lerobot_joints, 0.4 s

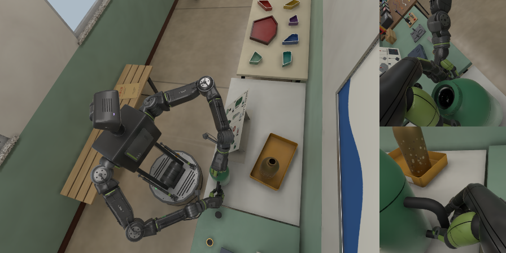R joints 60 28 -89 80 80 -18 43, 524 41 93, -21 68 -70, 96 29 -1, 2, tips 15 34 125, 16 60 126, 6 44 74, -9 40 66, -21 39 60. L joints 101 46 -106 95 123 -53 -46, 485 133 259, 0 1 -100, -13 99 1, 76, tips 15 -1 124, 24 -92 126, 6 -92 125, -10 -40 66, -21 -39 59. Torso joints 440. Base. Camera 701 -77 1327, -40 28 -87, 83 52 -21
{"right_j1.pos": 60.0, "right_j2.pos": 28.0, "right_j3.pos": -88.7, "right_j4.pos": 79.6, "right_j5.pos": 80.3, "right_j6.pos": -17.7, "right_j7.pos": 42.8, "right_grip.pos": 2, "right_thumb_x.pos": 15.1, "right_thumb_y.pos": 34.5, "right_thumb_z.pos": 124.6, "right_index_x.pos": 15.6, "right_index_y.pos": 59.5, "right_index_z.pos": 125.5, "right_middle_x.pos": 6.4, "right_middle_y.pos": 43.8, "right_middle_z.pos": 73.9, "right_ring_x.pos": -9.5, "right_ring_y.pos": 40.1, "right_ring_z.pos": 65.9, "right_little_x.pos": -21.4, "right_little_y.pos": 39.1, "right_little_z.pos": 59.6, "left_j1.pos": 101.2, "left_j2.pos": 46.1, "left_j3.pos": -106.2, "left_j4.pos": 94.7, "left_j5.pos": 122.6, "left_j6.pos": -52.9, "left_j7.pos": -46.2, "left_grip.pos": 79, "left_thumb_x.pos": 14.6, "left_thumb_y.pos": -1.2, "left_thumb_z.pos": 124.5, "left_index_x.pos": 23.6, "left_index_y.pos": -91.7, "left_index_z.pos": 125.7, "left_middle_x.pos": 6.2, "left_middle_y.pos": -91.9, "left_middle_z.pos": 125.2, "left_ring_x.pos": -9.8, "left_ring_y.pos": -40.4, "left_ring_z.pos": 66.2, "left_little_x.pos": -21.3, "left_little_y.pos": -39.2, "left_little_z.pos": 59.3, "t1.pos": 439.7, "forward.pos": 0.0, "left.pos": 0.0, "turn_left.pos": 0.0}

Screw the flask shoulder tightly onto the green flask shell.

{"right_j1.pos": 59.9, "right_j2.pos": 27.9, "right_j3.pos": -88.8, "right_j4.pos": 79.4, "right_j5.pos": 80.6, "right_j6.pos": -17.7, "right_j7.pos": 42.5, "right_grip.pos": 2, "right_thumb_x.pos": 15.0, "right_thumb_y.pos": 34.1, "right_thumb_z.pos": 125.2, "right_index_x.pos": 15.4, "right_index_y.pos": 59.7, "right_index_z.pos": 125.6, "right_middle_x.pos": 6.4, "right_middle_y.pos": 43.8, "right_middle_z.pos": 73.4, "right_ring_x.pos": -9.5, "right_ring_y.pos": 40.3, "right_ring_z.pos": 65.4, "right_little_x.pos": -21.2, "right_little_y.pos": 39.2, "right_little_z.pos": 60.0, "left_j1.pos": 114.6, "left_j2.pos": 47.1, "left_j3.pos": -122.8, "left_j4.pos": 109.5, "left_j5.pos": 94.8, "left_j6.pos": -34.6, "left_j7.pos": 10.2, "left_grip.pos": 79, "left_thumb_x.pos": 14.7, "left_thumb_y.pos": -1.0, "left_thumb_z.pos": 124.1, "left_index_x.pos": 23.5, "left_index_y.pos": -92.0, "left_index_z.pos": 125.2, "left_middle_x.pos": 6.4, "left_middle_y.pos": -92.7, "left_middle_z.pos": 125.3, "left_ring_x.pos": -9.8, "left_ring_y.pos": -40.5, "left_ring_z.pos": 65.9, "left_little_x.pos": -21.1, "left_little_y.pos": -39.3, "left_little_z.pos": 59.3, "t1.pos": 440.8, "forward.pos": -0.1, "left.pos": 0.1, "turn_left.pos": 0.0}
